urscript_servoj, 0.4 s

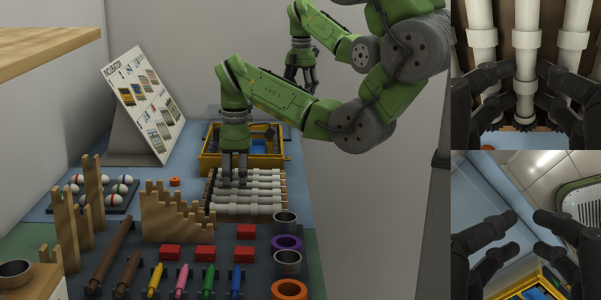R joints 32 -31 85 58 121 147 -77, 392 -390 962, 0 0 -100, -97 24 0, 14, tips 18 -15 147, 18 15 147, -18 15 146, -18 -15 146. L joints -13 -44 64 86 50 -135 -4, 352 136 877, 0 0 -100, -39 92 0, 16, tips 19 16 147, 18 -16 147, -18 -16 147, -18 16 147. Torso joints 759. Base. Camera -149 1117 1363, 44 -83 -34, -88 -47 -2
servoj([0.5518, -0.5497, 1.4917, 1.0151, 2.1055, 2.5607, -1.3445]) # right
rq_move(227) # right
set_thumb([0.018, -0.015, 0.147]) # right
set_index([0.018, 0.015, 0.147]) # right
set_middle([-0.018, 0.015, 0.146]) # right
set_ring([-0.018, -0.015, 0.146]) # right
servoj([-0.2222, -0.7669, 1.1159, 1.5037, 0.8770, -2.3517, -0.0682]) # left
rq_move(222) # left
set_thumb([0.019, 0.016, 0.147]) # left
set_index([0.018, -0.016, 0.147]) # left
set_middle([-0.018, -0.016, 0.147]) # left
set_ring([-0.018, 0.016, 0.147]) # left
set_torso([0.759])
set_base([0.000, 0.000, 0.0000])

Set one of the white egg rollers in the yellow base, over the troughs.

rq_move(226) # right
servoj([-0.2222, -0.7770, 1.1355, 1.5038, 0.8887, -2.3686, -0.0560]) # left
rq_move(255) # left
set_thumb([0.019, 0.005, 0.142]) # left
set_index([0.018, -0.001, 0.140]) # left
set_middle([-0.018, 0.000, 0.140]) # left
set_ring([-0.018, 0.000, 0.140]) # left
set_base([0.000, 0.000, 0.0001])
